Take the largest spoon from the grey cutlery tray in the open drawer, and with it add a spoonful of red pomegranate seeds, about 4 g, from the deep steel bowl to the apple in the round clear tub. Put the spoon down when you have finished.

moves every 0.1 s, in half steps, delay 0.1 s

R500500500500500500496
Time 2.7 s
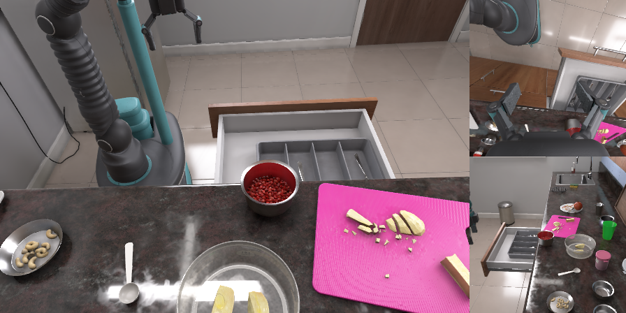C547 R462588427500600500598500520096e384579456

R503502497499496499500
R510504493496488498486
R522506485493474498500
R536510474492460500477
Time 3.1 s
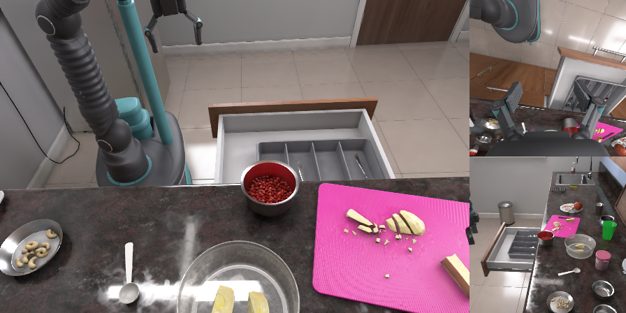C547 R464589426501600497596500529082e385579456

R550518463489442503500
R566524453486428505478
R579530446483416508500
R586536440481408512478
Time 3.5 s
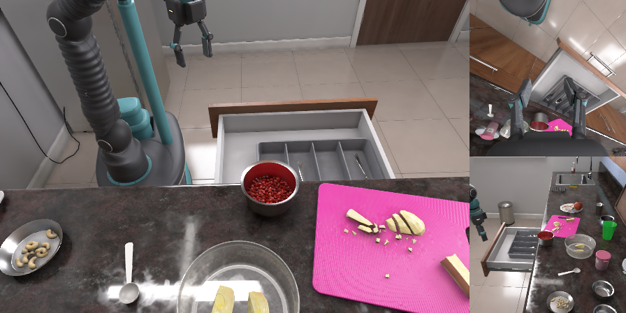C547 R477594417501599489570508571053e396580452

R588540438480406517500
R589544437480406519482
R588548438478406524500
R586550440477406528491
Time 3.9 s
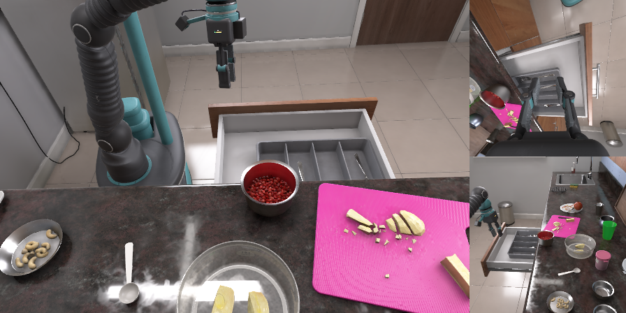C547 R496603404500597475508525596027e412584447

R585552441477408531500
R585556441475408535500
R582560441477410539500
R580562442477412542500
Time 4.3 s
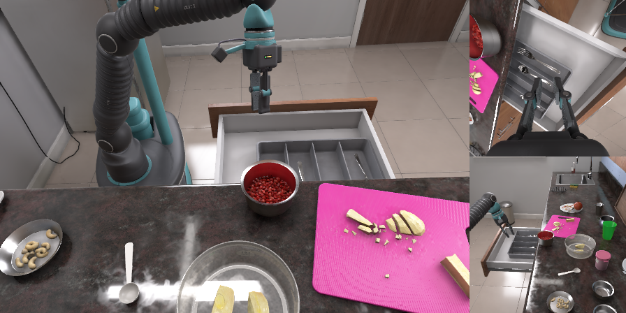C547 R514615393498591458441533574021e426589443

R578566445478416543500
R573568449479422542500
R563570456482434539500
R550566463484446535500
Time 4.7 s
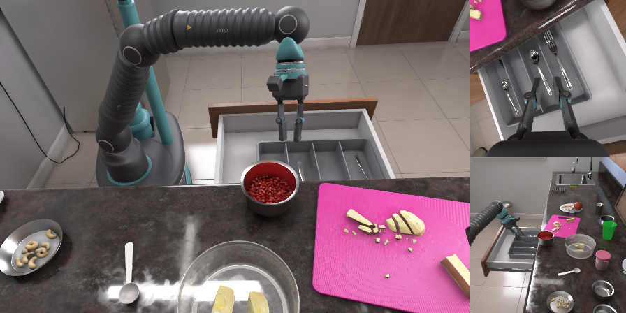C547 R530629382499583445405516526021e439596441

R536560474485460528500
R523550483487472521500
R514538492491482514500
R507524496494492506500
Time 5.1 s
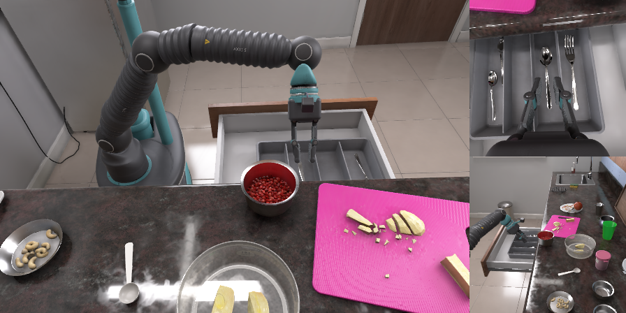C547 R536640379499578437400501503021e443600440

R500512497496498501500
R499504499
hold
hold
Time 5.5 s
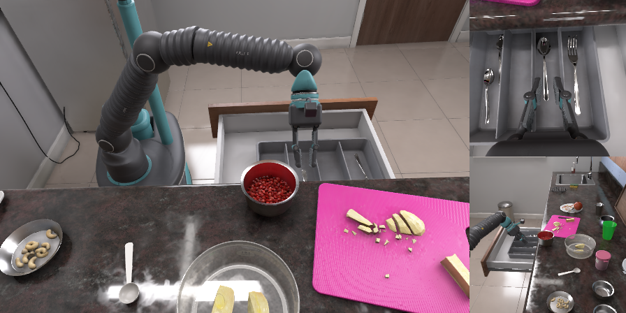C547 R536642378499576435400500502021e443599440

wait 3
R500500494500500500495
R502500487
R503500477500498500500
R505502473
R505508473500498500500
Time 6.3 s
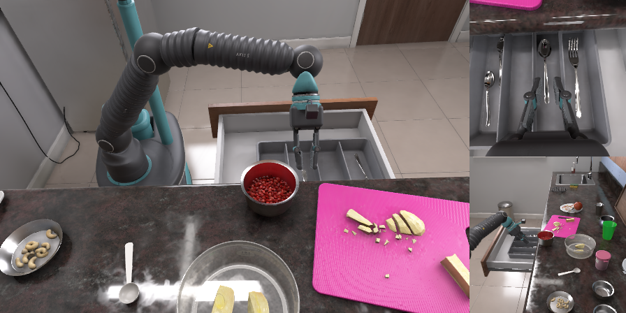C547 R536642375499576435400500501020e444601438

R503516480
R502528487
R500536494
R499538499
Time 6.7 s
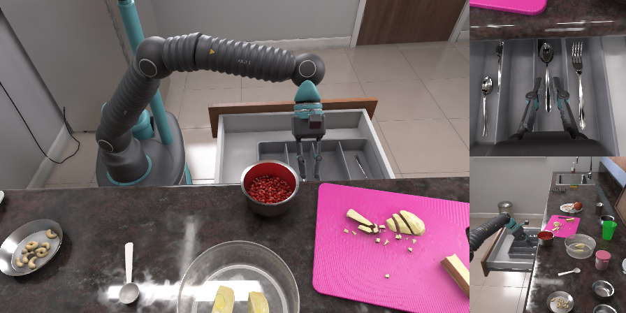C547 R537646371499576436400500501016e445602437

R499536501
R500530500
R500524500503500500500
R500516500
